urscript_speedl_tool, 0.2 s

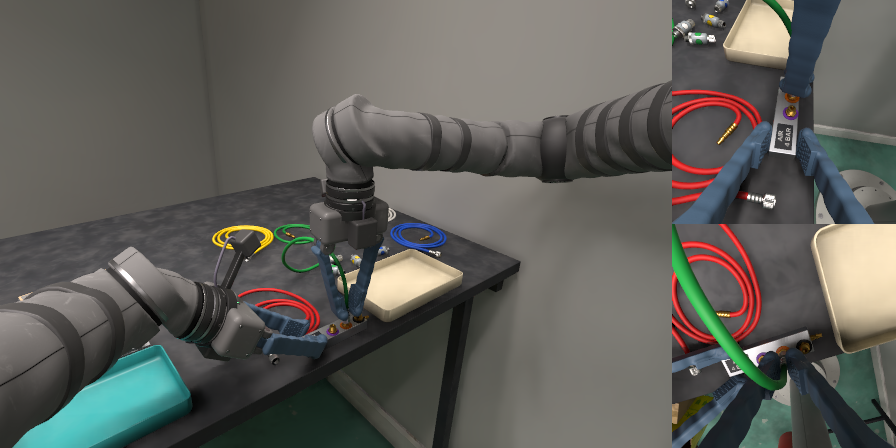R 21 346 504, 0 100 0, 88 0 48, 6. L -37 373 466, 64 59 50, 61 0 -79, 27. Camera 396, 1 39 92, 100 -1 0

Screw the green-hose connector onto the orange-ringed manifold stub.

speedl(in_tool([0.000, 0.001, 0.002, 0.00, 0.00, 0.01]), a=5) # right
rq_move(255) # right
speedl(in_tool([0.000, 0.000, 0.000, 0.00, 0.00, 0.00]), a=5) # left
rq_move(255) # left
